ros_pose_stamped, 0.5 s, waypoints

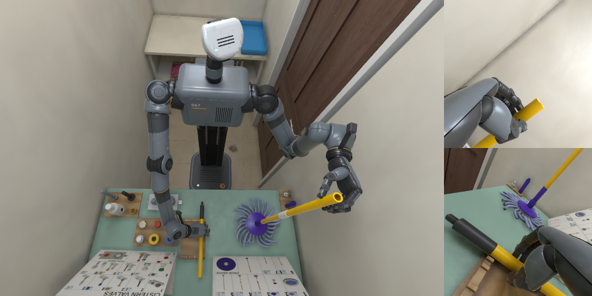R 560 -41 860, 0 9 -100, -2 100 9, 25, tips 16 26 124, 25 67 124, 6 67 124, -14 68 121. L 521 300 1588, 58 -82 0, -82 -58 -1, 15, tips 16 -32 123, 25 -63 124, 6 -64 124, -14 -63 121. Base. Camera 616 6 2051, -44 5 -90, -1 100 6
right_pose: {position: {x: 0.5596, y: -0.0414, z: 0.8598}, orientation: {x: 0.011, y: -0.999, z: -0.045, w: 0.002}}
right_gripper: {position: 0.0251}
right_thumb: {thumb_x: 0.0165, thumb_y: 0.0258, thumb_z: 0.1237}
right_index: {index_x: 0.0254, index_y: 0.0673, index_z: 0.1245}
right_middle: {middle_x: 0.0056, middle_y: 0.0674, middle_z: 0.1244}
right_ring: {ring_x: -0.0145, ring_y: 0.0679, ring_z: 0.1208}
left_pose: {position: {x: 0.5205, y: 0.3000, z: 1.5884}, orientation: {x: 0.625, y: -0.327, z: 0.632, w: 0.322}}
left_gripper: {position: 0.0147}
left_thumb: {thumb_x: 0.0164, thumb_y: -0.0323, thumb_z: 0.1230}
left_index: {index_x: 0.0250, index_y: -0.0632, index_z: 0.1240}
left_middle: {middle_x: 0.0056, middle_y: -0.0636, middle_z: 0.1241}
left_ring: {ring_x: -0.0140, ring_y: -0.0633, ring_z: 0.1210}
base: {forward: 0.0000, left: 0.0000, turn_left: 0.000}

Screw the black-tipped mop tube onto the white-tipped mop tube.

right_pose: {position: {x: 0.5596, y: -0.0417, z: 0.8598}, orientation: {x: 0.011, y: -0.999, z: -0.045, w: 0.002}}
right_gripper: {position: 0.0145}
right_thumb: {thumb_x: 0.0165, thumb_y: 0.0317, thumb_z: 0.1237}
right_index: {index_x: 0.0254, index_y: 0.0633, index_z: 0.1245}
right_middle: {middle_x: 0.0056, middle_y: 0.0624, middle_z: 0.1244}
right_ring: {ring_x: -0.0144, ring_y: 0.0619, ring_z: 0.1208}
left_pose: {position: {x: 0.5197, y: 0.2994, z: 1.5885}, orientation: {x: 0.626, y: -0.326, z: 0.631, w: 0.323}}
left_gripper: {position: 0.0000}
left_thumb: {thumb_x: 0.0268, thumb_y: -0.0823, thumb_z: 0.0899}
left_index: {index_x: 0.0220, index_y: -0.0331, index_z: 0.1090}
left_middle: {middle_x: 0.0056, middle_y: -0.0477, middle_z: 0.1165}
left_ring: {ring_x: -0.0131, ring_y: -0.0536, ring_z: 0.1173}
